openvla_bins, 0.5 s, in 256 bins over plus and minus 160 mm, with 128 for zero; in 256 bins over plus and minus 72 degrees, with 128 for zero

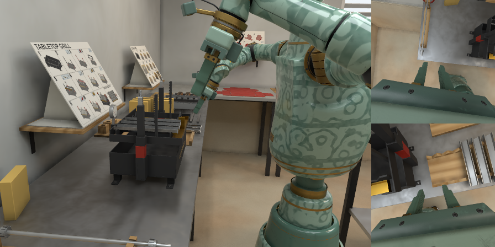R 51 -65 1400, -48 83 28, 10 -27 96, 46. L 27 -73 625, -41 87 26, 19 -19 96, 28. Base. Camera 484, 3 -96 -27

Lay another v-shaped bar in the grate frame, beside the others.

134 152 214 128 126 132 106 128 128 128 128 128 128 66 128 128 128
